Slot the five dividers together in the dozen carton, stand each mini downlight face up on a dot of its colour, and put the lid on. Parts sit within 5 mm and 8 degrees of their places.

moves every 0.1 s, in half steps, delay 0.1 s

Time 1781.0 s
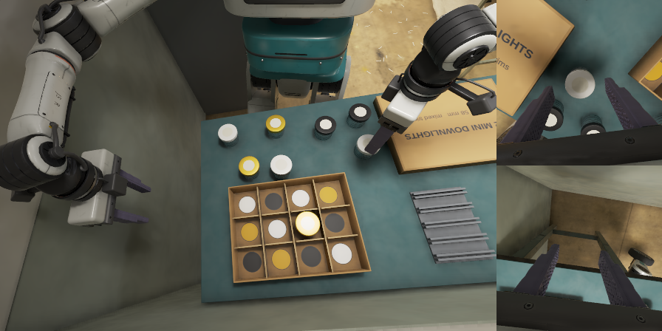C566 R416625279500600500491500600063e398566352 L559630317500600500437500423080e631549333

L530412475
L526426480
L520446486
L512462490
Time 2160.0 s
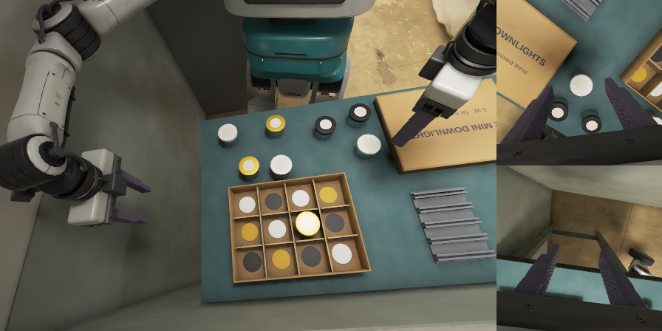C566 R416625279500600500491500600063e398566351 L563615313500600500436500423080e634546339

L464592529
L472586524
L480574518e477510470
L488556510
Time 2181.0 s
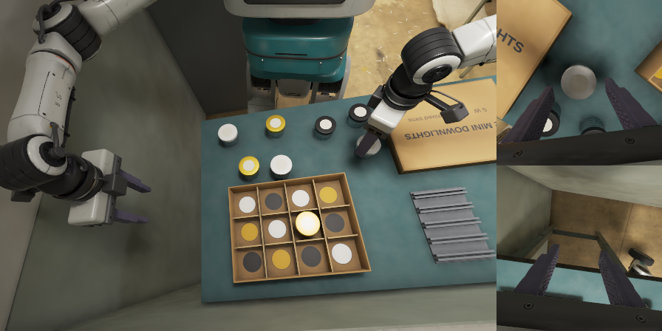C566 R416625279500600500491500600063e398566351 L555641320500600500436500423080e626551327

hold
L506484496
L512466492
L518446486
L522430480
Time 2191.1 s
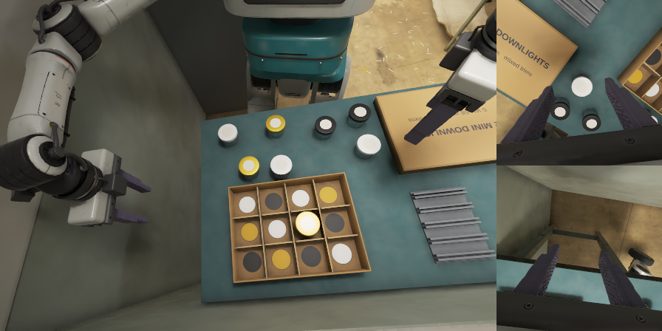C566 R416625279500600500491500600063e398566352 L566606310500600500436500423080e635546340

hold
L498502500
L494516504
L488532510
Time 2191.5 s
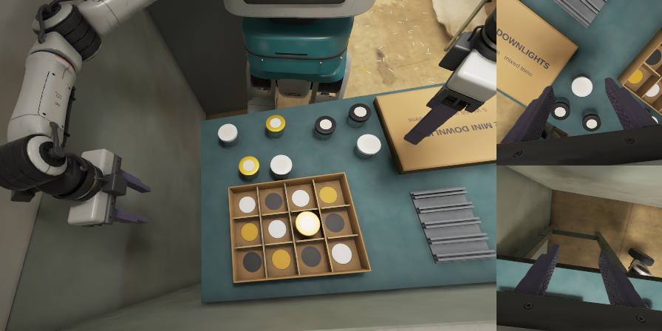C566 R416625279500600500491500600063e398566352 L566606310500600500436500423080e635546340

L478552518
L470570525
L466584529
L465592531e475506464
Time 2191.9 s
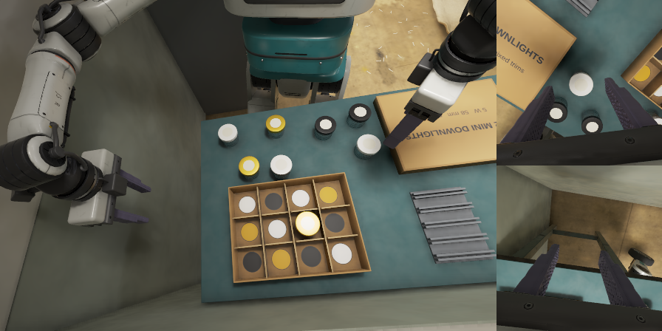C566 R416625279500600500491500600063e398566352 L561619315501600500436500423080e633547337

L470586525e475506466
L478574518e479512470
L488556510e486514478
L494538504
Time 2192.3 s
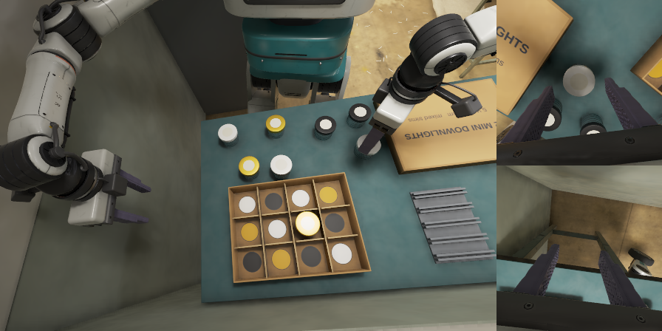C566 R416625279500600500491500600063e398566352 L555637320501600500436501423080e627549329

L498520500
hold
hold
hold
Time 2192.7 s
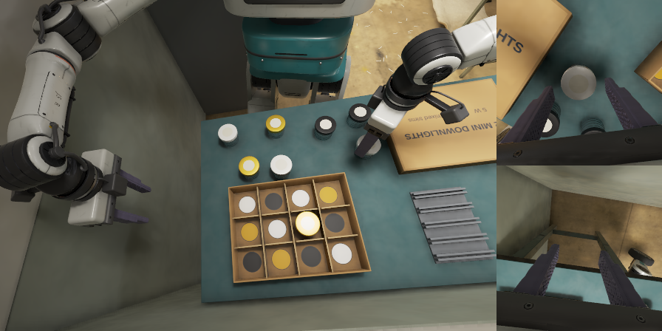C566 R416625279500600500491500600063e398566351 L555641320500600500436500423080e626551327

L504484496
L510466492
L518446486
L524430480
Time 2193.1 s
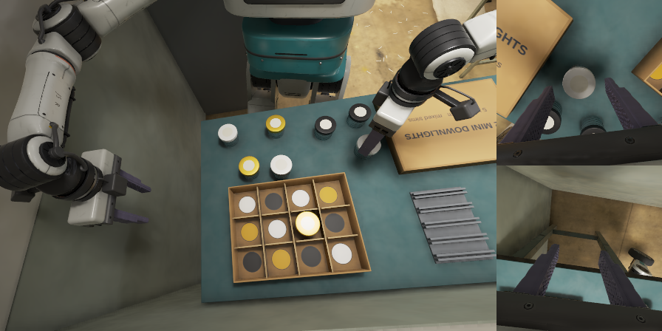C566 R416625279500600500491500600063e398566351 L556636319500600500436500423080e628550329

L530414475
L532406473e525484538
L530412475e514484528
L526426480e508488518
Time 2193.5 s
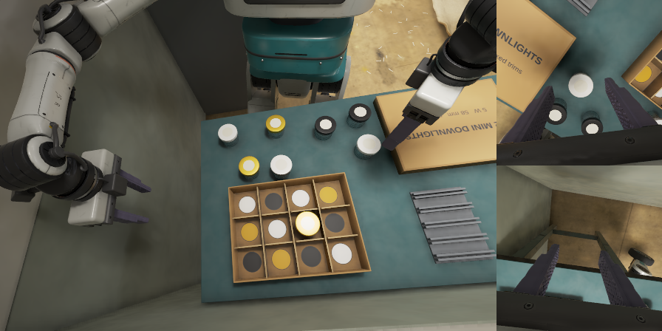C566 R416625279500600500491500600063e398566352 L563617313499600500436499423080e634548337

L520446486e504488512
L512464490
L506482494
hold
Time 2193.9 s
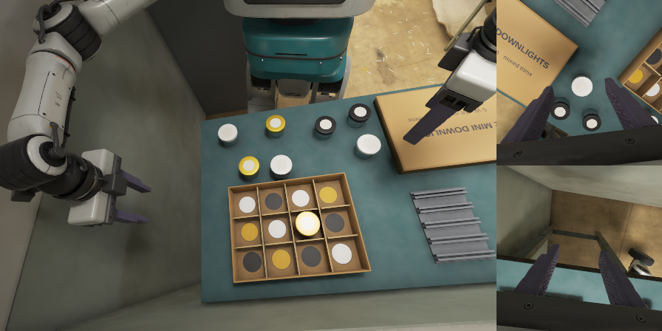C566 R416625279500600500491500600063e398566352 L566606310500600500436500423080e635546341

hold
hold
L492516506
L486534512
L478554518
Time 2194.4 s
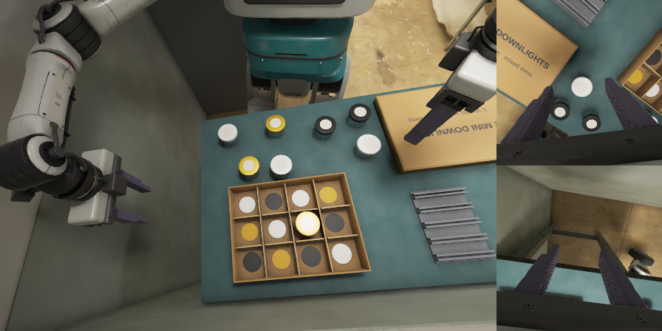C566 R416625279500600500491500600063e398566351 L566607311500600500436500423080e635546340

L470570525
L466584529
L464592529e477506464
L470586525e475508464
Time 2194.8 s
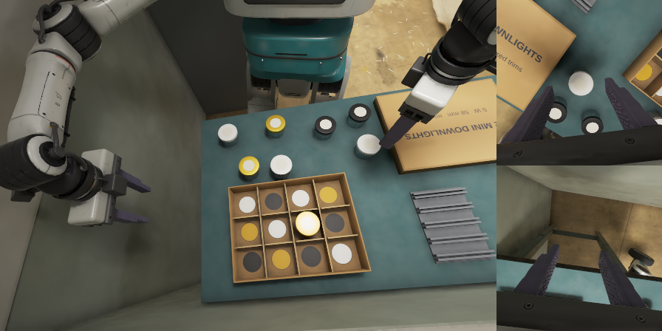C566 R416625279500600500491500600063e398566351 L560622316501600500436500423080e632548335

L478572518e481510470
L488556510
L494540504
L498520500
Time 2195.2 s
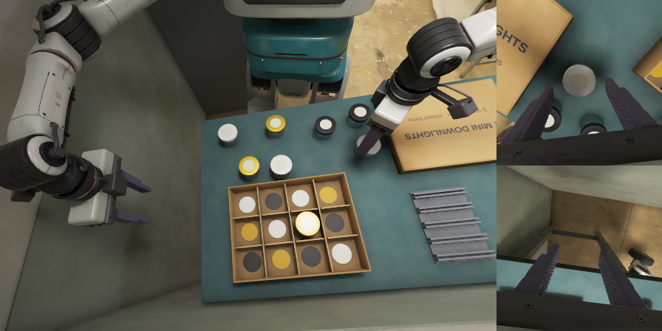C566 R416625279500600500491500600063e398566351 L555638320500600500436500423080e626550328

hold
hold
hold
hold
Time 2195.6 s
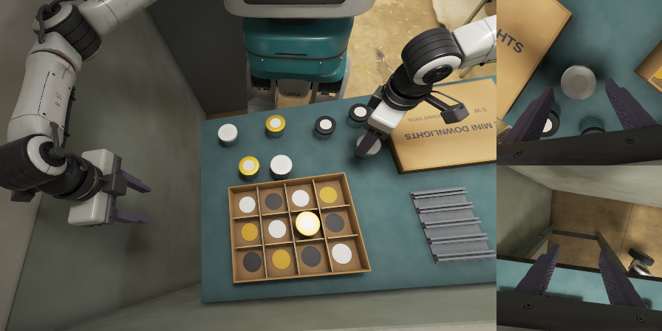C566 R416625279500600500491500600063e398566351 L555641320500600500436500423080e626551327

L506486496
L512468492
L518446486
L524430482
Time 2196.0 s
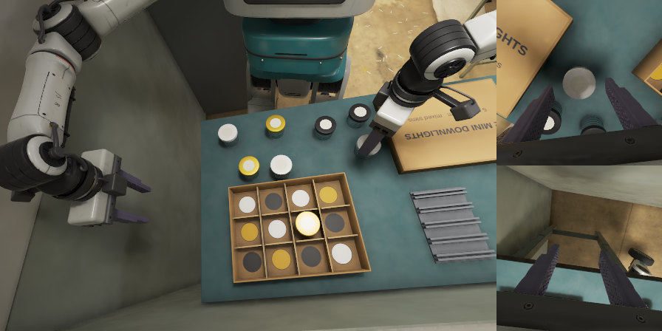C566 R416625279500600500491500600063e398566352 L557636319500600500436500423080e628550329

L528414476
L532406473e521484536
L530412475e517482530
L524424480
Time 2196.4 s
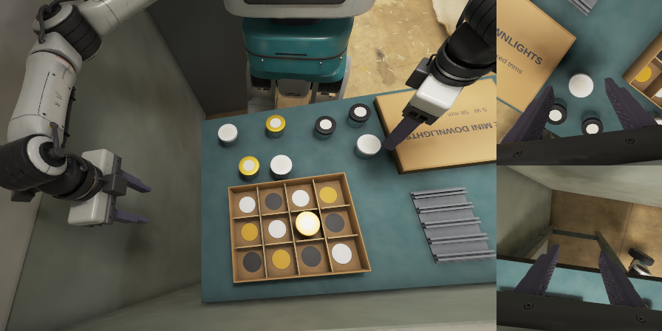C566 R416625279500600500491500600063e398566352 L563617313499600500436499423080e634548337

L518444484
L512464490
L506484494
L504494498
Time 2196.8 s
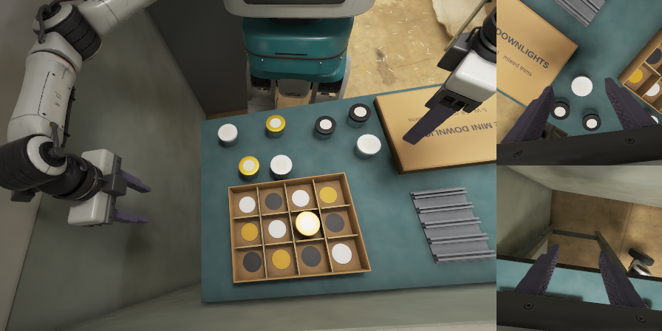C566 R416625279500600500491500600063e398566352 L566606310500600500436500423080e635546340

L500500500
hold
hold
hold
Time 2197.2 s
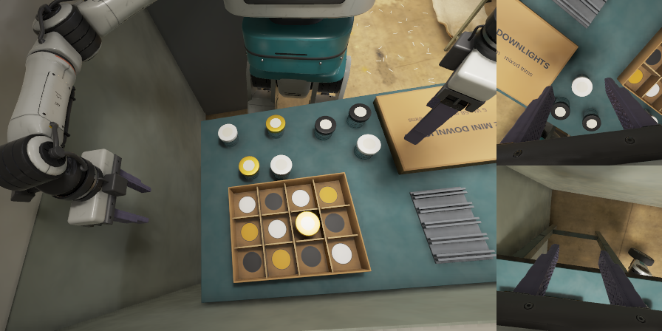C566 R416625279500600500491500600063e398566352 L566606310500600500436500423080e635546340

L494516504
L486532510
L478552518
L470570527
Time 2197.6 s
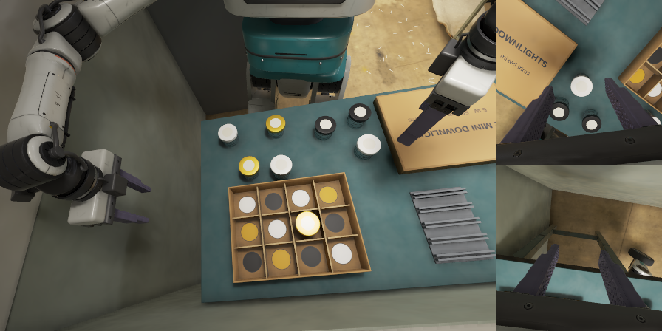C566 R416625279500600500491500600063e398566352 L564610312500600500436500423080e634546339

L466586529e486504474
L466592529e477504466
L472586524e475510464
L478574518e479514468
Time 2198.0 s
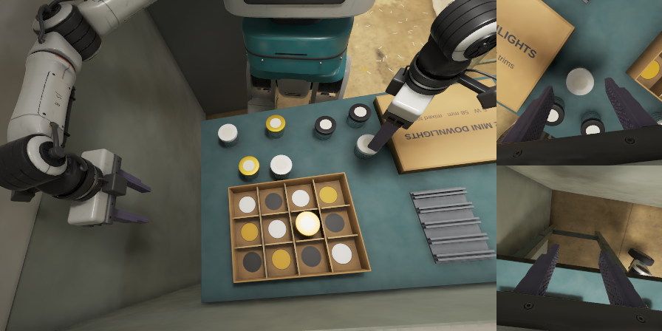C566 R416625279500600500491500600063e398566351 L557629318501600500436501423080e630547333

L486556510e488512478
L494538504
L498520502
hold
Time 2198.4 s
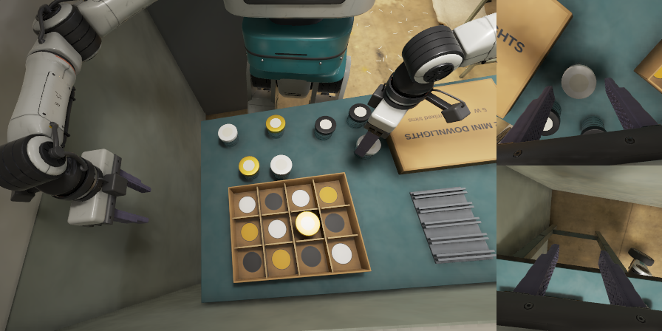C566 R416625279500600500491500600063e398566351 L555641320500600500436500423080e626550327

hold
hold
L506484496
L512466490
L518446484
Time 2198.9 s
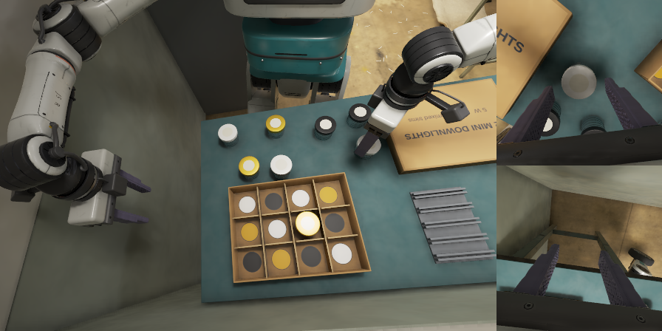C566 R416625279500600500491500600063e398566352 L555640320500600500436500423080e627550328

L524430480
L528414476
L532406473500500500500e523486538
L530412475e517486530
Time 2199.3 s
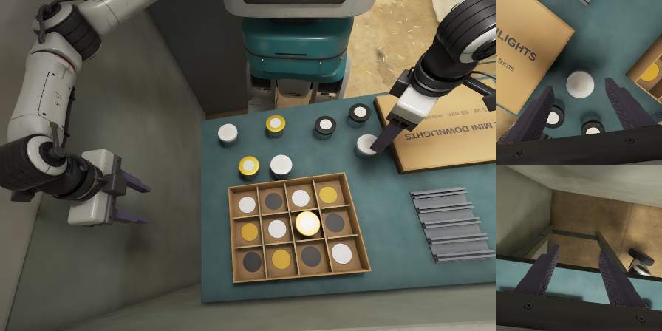C566 R416625279500600500491500600063e398566352 L560625315500600500436500423080e632549335

L526426480e508486520
L518446486
L512464490
L506482494
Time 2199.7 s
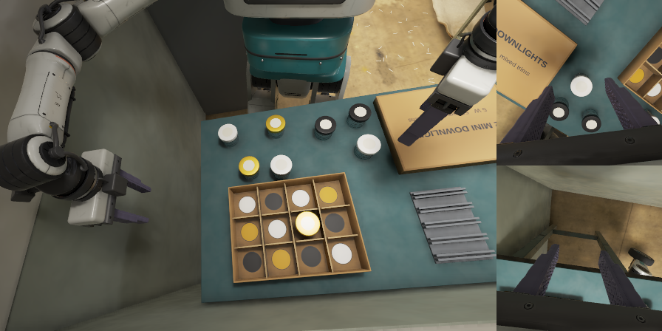C566 R416625279500600500491500600063e398566352 L565608311499600500436499423080e635546340

hold
hold
hold
L494516506
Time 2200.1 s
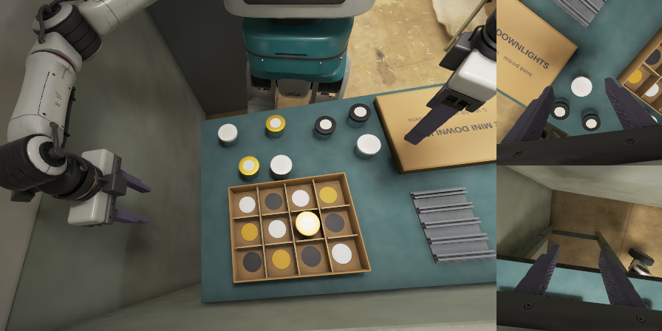C566 R416625279500600500491500600063e398566352 L566606310500600500436500423080e635546341

L488532512
L478552518
L470570525
L466586527
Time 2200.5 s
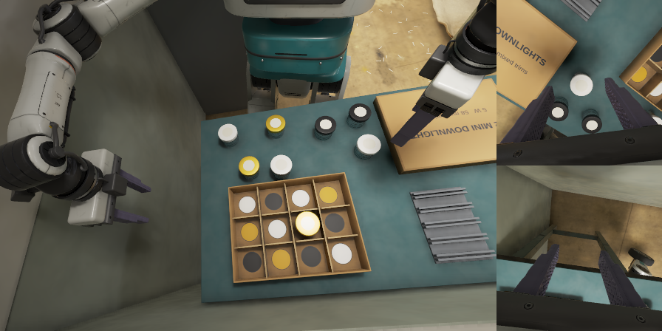C566 R416625279500600500491500600063e398566351 L563614313500600500436500423080e634546339

L466592529e475504464
L472586524
L478574518
L488556510
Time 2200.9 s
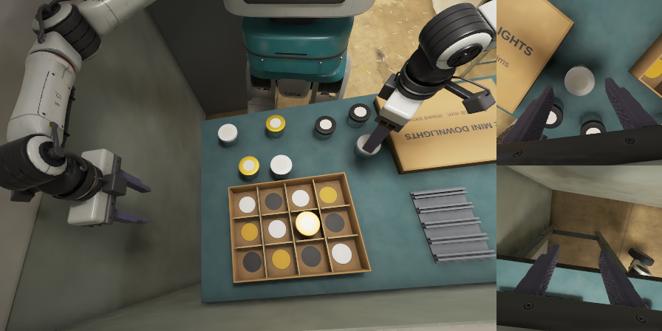C566 R416625279500600500491500600063e398566351 L556634319500600500436500423080e629548331

L494538504
L498520502
hold
hold
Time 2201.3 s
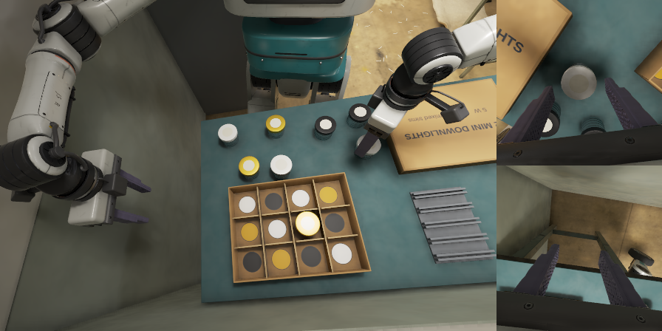C566 R416625279500600500491500600063e398566352 L555641320500600500436500423080e626551327

hold
hold
L506484496
L512468490
L518448486
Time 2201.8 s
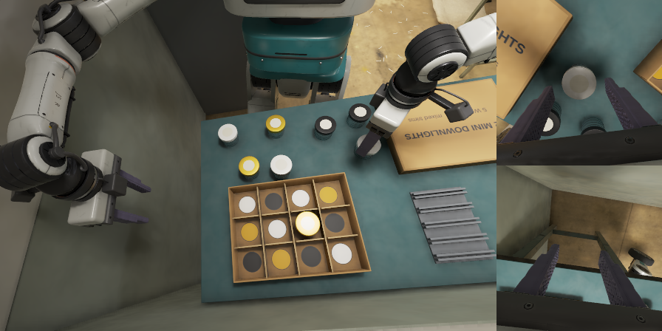C566 R416625279500600500491500600063e398566352 L556638319500600500436500423080e627551328

L524430480
L528414476
L532406473
L530412475
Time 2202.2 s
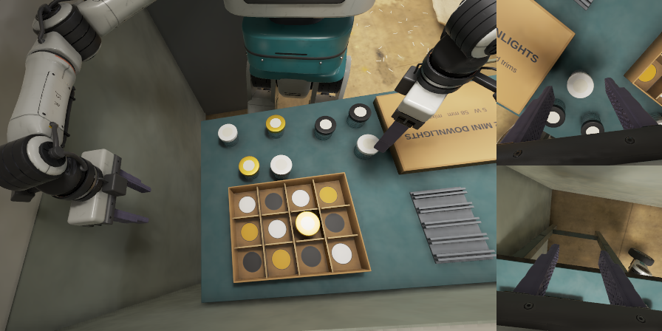C566 R416625279500600500491500600063e398566352 L561622315499600500436499423080e633549335

L526424480
L518444486
L512464490
L506482494
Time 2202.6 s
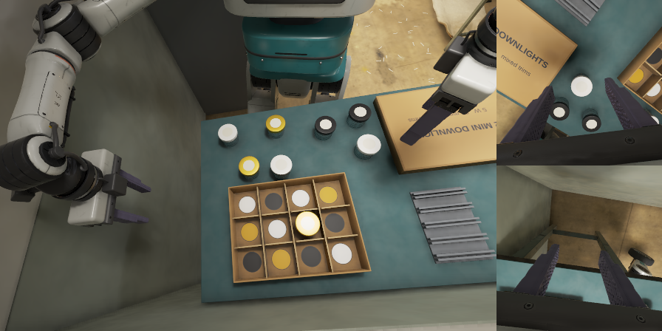C566 R416625279500600500491500600063e398566352 L566607311499600500436499423080e635548340

hold
hold
hold
L494516506
L486534512e496498496
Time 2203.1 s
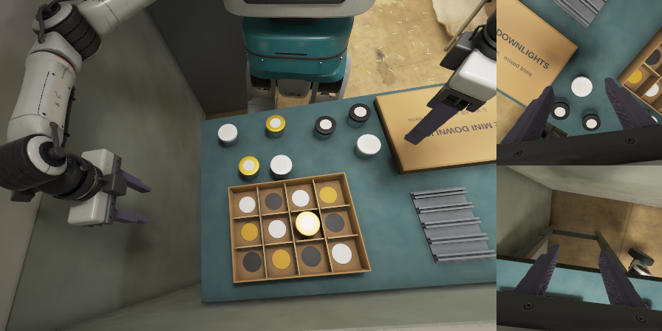C566 R416625279500600500491500600063e398566352 L566606310500600500436500423080e635547340

L478554518e492498490
L470570523
L466584529
L465592531
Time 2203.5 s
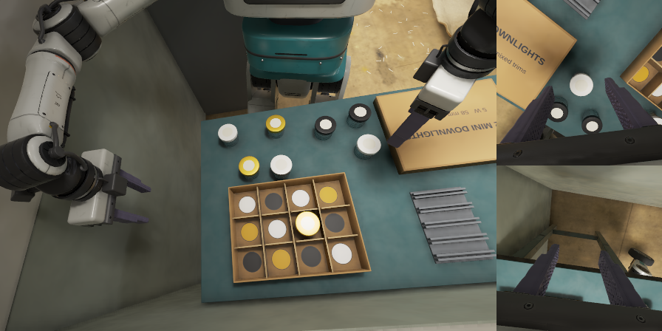C566 R416625279500600500491500600063e398566352 L562617314500600500436500423080e633547337

L470586525
L478574518e475510468
L488556510
L494538504
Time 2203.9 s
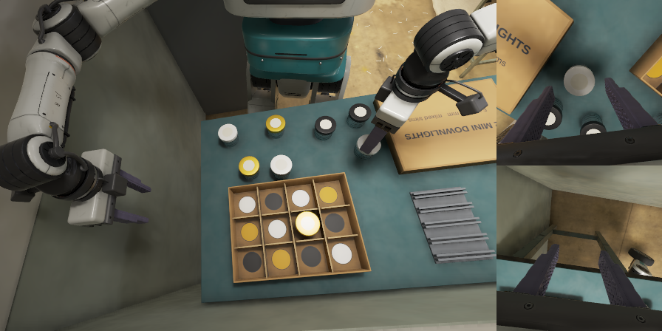C566 R416625279500600500491500600063e398566351 L556636319500600500436500423080e628550329

L498520500
hold
hold
hold
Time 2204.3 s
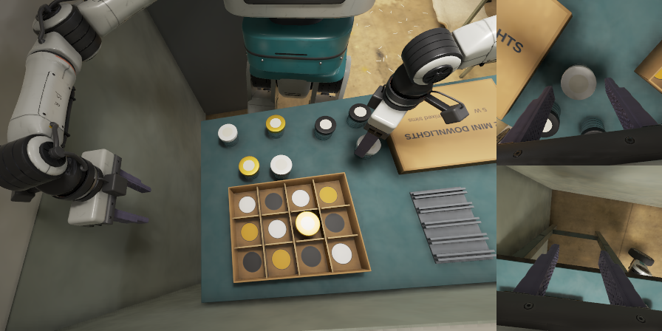C566 R416625279500600500491500600063e398566351 L555641320500600500436500423080e626551327

L506484496
L512466492
L518446486
L522430480
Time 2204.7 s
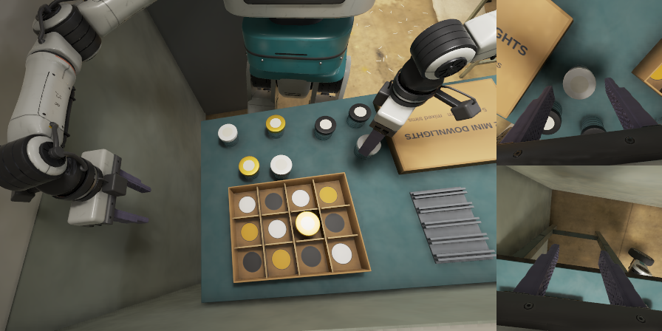C566 R416625279500600500491500600063e398566352 L557636319500600500436500423080e628551329

L528414476
L532406473e519482534
L530412477e512480528
L526426480
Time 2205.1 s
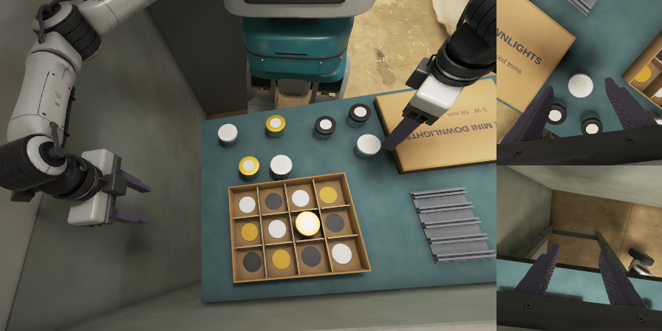C566 R416625279500600500491500600063e398566352 L563617313499600500436499423080e634549337

L520446484
L512464490
L506482496
L502494498
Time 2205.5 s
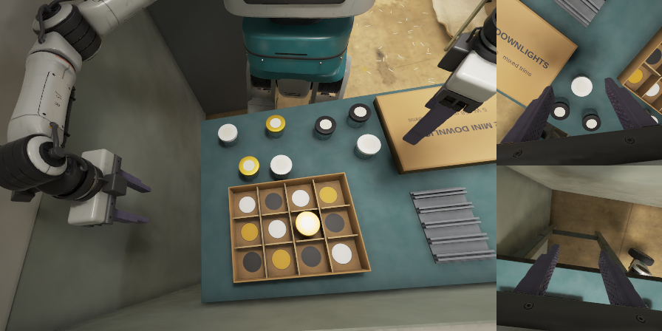C566 R416625279500600500491500600063e398566352 L566606310499600500436500423080e635547340

hold
hold
L494516504
L486534512
L478554518
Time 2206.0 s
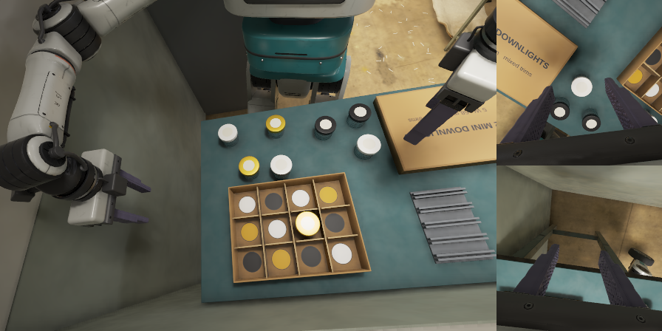C566 R416625279500600500491500600063e398566352 L566607311500600500436500423080e635547340

L470570525
L466584529e480502472
L466590529
L470584525
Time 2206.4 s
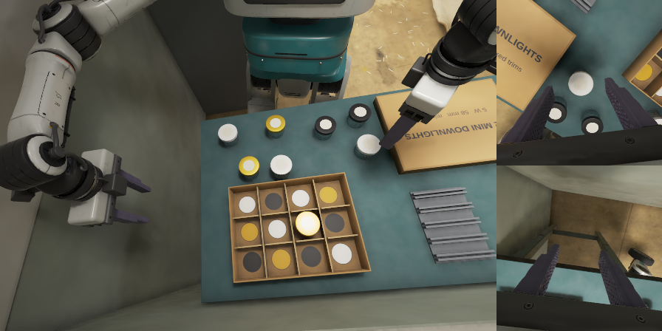C566 R416625279500600500491500600063e398566352 L560622316500600500436500423080e632548335

L478574518
L488556510
L494538504
L498520500
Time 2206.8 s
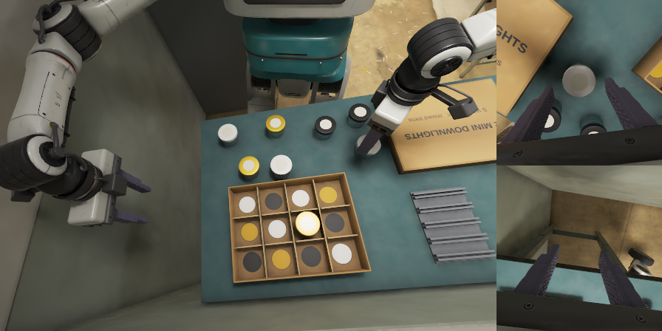C566 R416625279500600500491500600063e398566351 L555638320500600500436500423080e627551328

hold
L500500500
hold
L500498500
L506484496
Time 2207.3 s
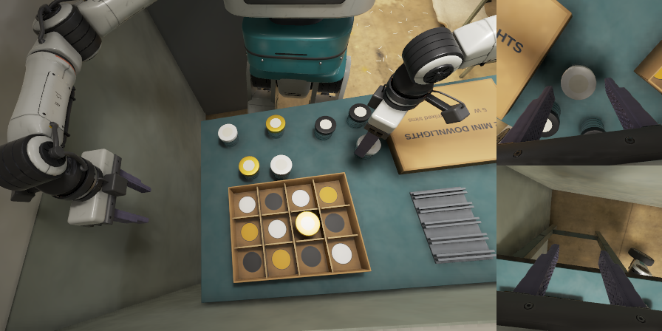C566 R416625279500600500491500600063e398566352 L555641320500600500436500423080e627552327

L512468492e510488518
L518448486e518484528
L522430480e523484534
L528414476
